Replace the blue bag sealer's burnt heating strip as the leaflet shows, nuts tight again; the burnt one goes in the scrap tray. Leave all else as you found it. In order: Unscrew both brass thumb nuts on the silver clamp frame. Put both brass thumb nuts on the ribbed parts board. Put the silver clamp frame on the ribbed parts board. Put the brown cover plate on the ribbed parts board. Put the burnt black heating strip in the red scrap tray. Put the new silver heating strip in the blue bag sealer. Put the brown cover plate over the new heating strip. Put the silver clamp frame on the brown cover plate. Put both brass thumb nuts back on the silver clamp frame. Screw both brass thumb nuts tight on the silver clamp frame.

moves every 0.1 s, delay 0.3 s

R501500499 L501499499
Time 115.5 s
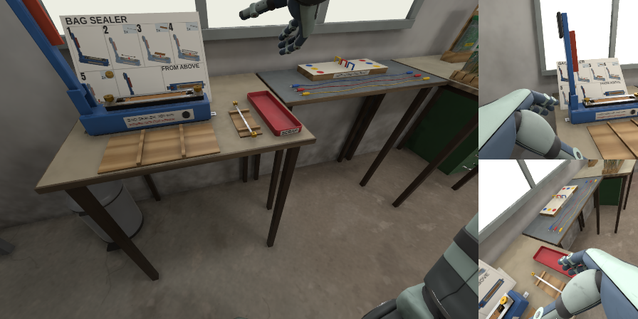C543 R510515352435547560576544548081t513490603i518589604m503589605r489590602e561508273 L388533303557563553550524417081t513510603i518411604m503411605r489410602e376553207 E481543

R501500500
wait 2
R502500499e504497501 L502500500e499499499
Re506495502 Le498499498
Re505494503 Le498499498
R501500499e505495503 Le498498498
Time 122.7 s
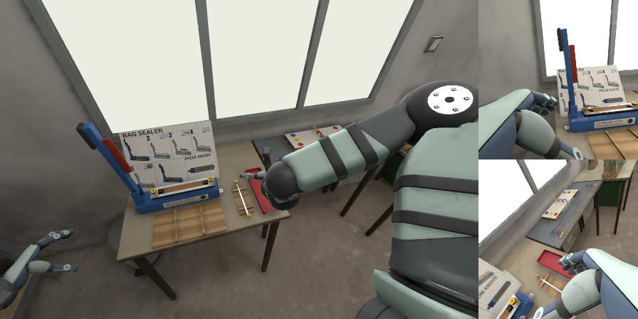C543 R510611352435547560576544548081t513490603i518589604m503589605r489590602e564535308 L388628303557563553550525417081t513510603i518411604m503411605r489410602e378590188 E481543

hold
R504508499498493504500 L506501496500501500500
R506518499496486508500 L510504493500502500500
R509521499496484509500 L514505492500503501500
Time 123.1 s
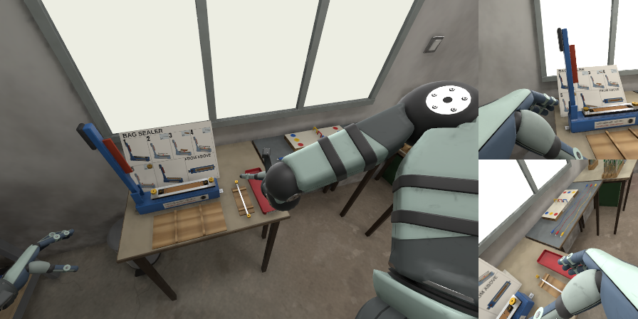C543 R510610352435547560576544548081t513490603i518589604m503589605r489590602e565534308 L388628303557563553550524417081t513510603i518411604m503411605r489410602e379590187 E481543

R509520498497483508500 L515505491501504502500
R507521496498482507500 L514507489501504501500
R504520494500482506500 L514509487500504501500
R503520491502481504500 L515510487500505501500
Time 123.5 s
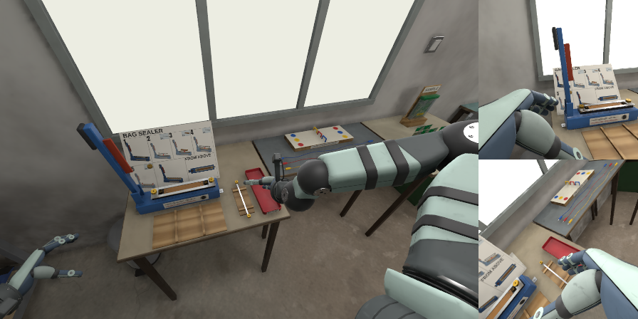C543 R512619351419542541558555559081t513490603i518589604m503590605r489590602e592554303 L392630300559563551546526415081t513510603i518411604m503411605r489410602e380592185 E481543

R503520488505481502500 L515509488500505501500
R502519486507483500500 L516509489500505501500
R501517484509484498500 L517509489500505501500
R500515482511486496500 L517509488500505502500
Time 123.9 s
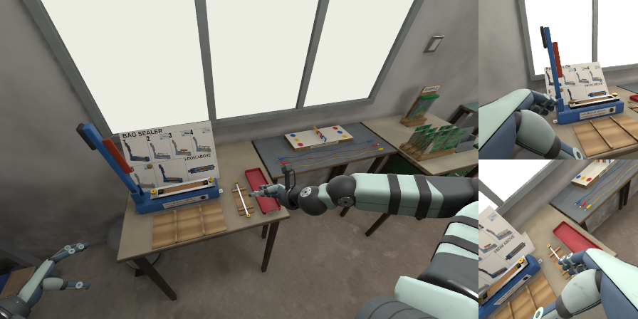C543 R513629347409537517537556574081t513490603i518589604m503590605r489590602e606570294 L399635295561564547540526412081t513510603i518411604m503411605r489410602e382594182 E481543

R498513480513487495500 L517509488499506502500
R497510479514488495500 L517509489499506501500
R497510479514489494500 L517509490499506501500
R497510480514489494500 L516507491499506502500
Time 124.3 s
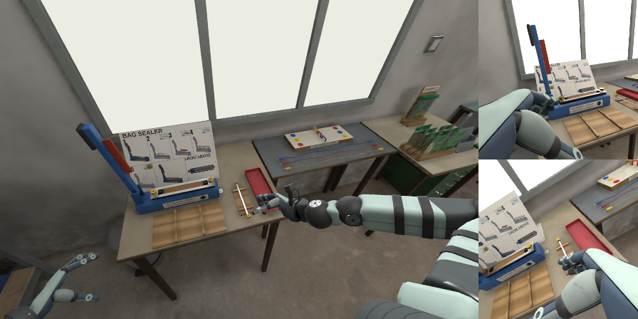C543 R512636339409541503521542588081t513490603i518589604m503590605r489590602e609576290 L406639290563566541532527409081t513510603i518411604m503411605r489410602e383594180 E481543

R497510480514489494500 L515507492499505502500
R497509479514490494500 L513507493499505501500
R497509479515490494500 L512505493500504501500e501502500
R497510479514489494500 L510505493500503501500
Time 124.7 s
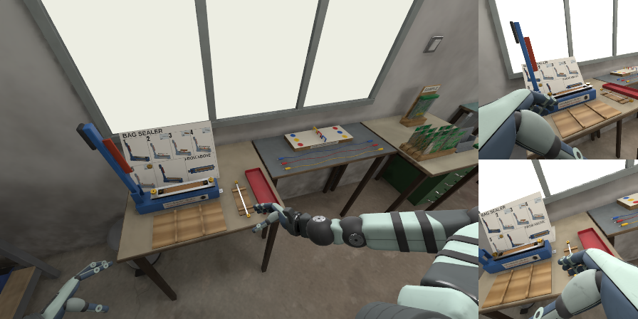C543 R511641330413549497508520598081t513490603i518589604m503590605r489590602e609579289 L414643286564568535523526406081t513510603i518411604m503411605r489410602e383594180 E481543

R498509480513490495500 L509504494500503501500
R499506487508494497500
R500502495503498499500
hold
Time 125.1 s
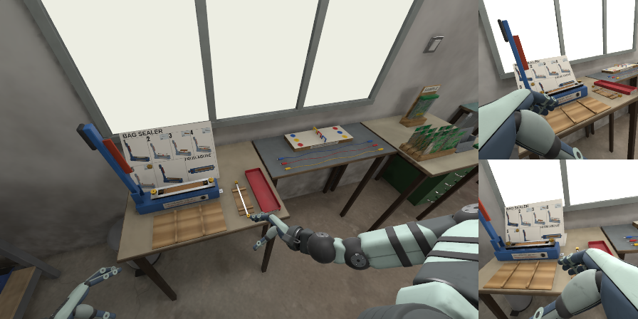C543 R510646321418558495494500600081t513490603i518589604m503590605r489590602e608582292 L418646283565569531518526405081t513510603i518411604m503411605r489410602e383594180 E481543

hold
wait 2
L501499498
R500499499
hold
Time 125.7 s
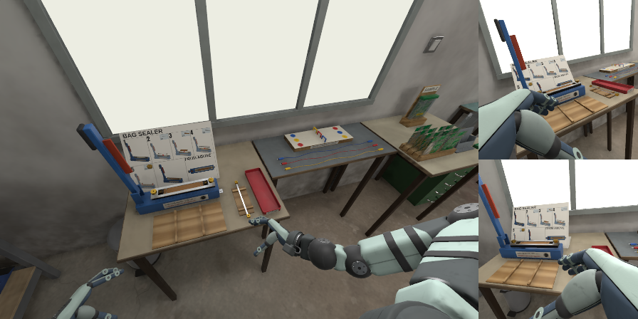C543 R510647320419559495492497600081t513490603i518589604m503590605r489590602e607582292 L418646283565569531517526405081t513510603i518411604m503411605r489410602e383594180 E481543

hold
R501499499
hold
hold
Li501500500r500507501
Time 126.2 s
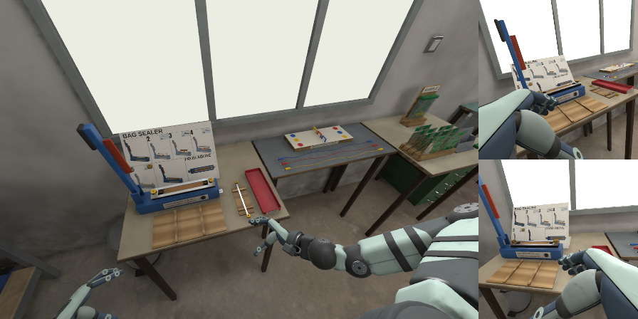C543 R510646320419559495492497600081t513490603i518589604m503590605r489590602e607582292 L419646283565569531517526405081t513510603i518411604m503411605r489410602e383594180 E481543

Lm501500500r500532497
Li502500500m502500500r501553476
Lr502546460
Lr501523459
hold
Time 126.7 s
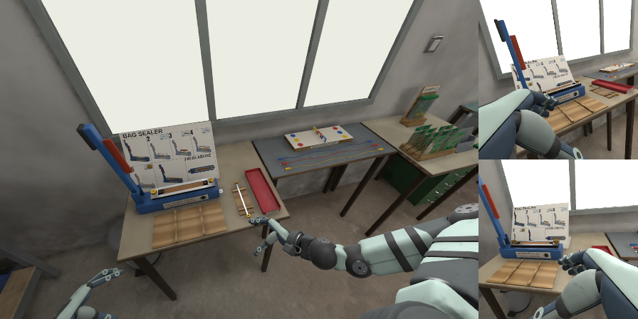C543 R510646320419559495492497600081t513490603i518589604m503590605r489590602e607582292 L419646283565569531517526405081t513510603i519411604m504411605r489431602e383594180 E481543

hold
Lr501500496
hold
Ri501500500r500493501 Lr500500499
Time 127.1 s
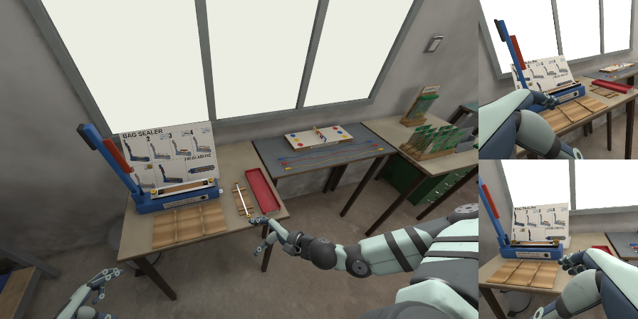C543 R510646320419559495492497600081t513490603i518589604m503590605r489590602e607582292 L418646283565569531517526405081t513511603i520411604m505411605r491466558e383594180 E481543

Rm501500500r500468497
Ri502500500m502500500r501447475
Rr502455458
Rr502477462
